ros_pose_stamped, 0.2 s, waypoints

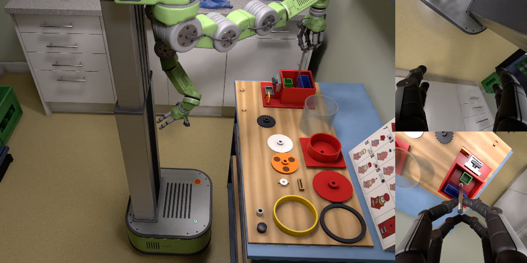R 590 182 1116, 0 0 -100, -57 82 0, 4, tips 19 -11 146, 18 9 146, -18 6 146, -18 -4 145. L -2 258 590, -44 24 -87, -80 -55 25, 126, tips 18 74 147, 18 -74 147, -18 -74 147, -18 74 147. Base. Camera 177 -1184 1939, -2 71 -70, 100 4 1
right_pose: {position: {x: 0.5902, y: 0.1822, z: 1.1164}, orientation: {x: 0.300, y: -0.954, z: 0.002, w: 0.000}}
right_gripper: {position: 0.0042}
right_thumb: {thumb_x: 0.0187, thumb_y: -0.0107, thumb_z: 0.1459}
right_index: {index_x: 0.0184, index_y: 0.0095, index_z: 0.1460}
right_middle: {middle_x: -0.0184, middle_y: 0.0063, middle_z: 0.1457}
right_ring: {ring_x: -0.0184, ring_y: -0.0041, ring_z: 0.1455}
left_pose: {position: {x: -0.0019, y: 0.2580, z: 0.5904}, orientation: {x: 0.841, y: -0.476, z: -0.258, w: 0.004}}
left_gripper: {position: 0.1261}
left_thumb: {thumb_x: 0.0184, thumb_y: 0.0740, thumb_z: 0.1466}
left_index: {index_x: 0.0184, index_y: -0.0741, index_z: 0.1465}
left_middle: {middle_x: -0.0184, middle_y: -0.0741, middle_z: 0.1465}
left_ring: {ring_x: -0.0184, ring_y: 0.0741, ring_z: 0.1465}
base: {forward: 0.0000, left: 0.0000, turn_left: 0.000}

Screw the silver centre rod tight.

right_pose: {position: {x: 0.5932, y: 0.1735, z: 1.1174}, orientation: {x: 0.051, y: -0.999, z: 0.003, w: 0.002}}
right_gripper: {position: 0.0000}
right_thumb: {thumb_x: 0.0187, thumb_y: 0.0035, thumb_z: 0.1392}
right_index: {index_x: 0.0184, index_y: -0.0123, index_z: 0.1346}
right_middle: {middle_x: -0.0184, middle_y: -0.0145, middle_z: 0.1346}
right_ring: {ring_x: -0.0184, ring_y: 0.0164, ring_z: 0.1343}
left_pose: {position: {x: -0.0021, y: 0.2580, z: 0.5903}, orientation: {x: 0.841, y: -0.476, z: -0.259, w: 0.004}}
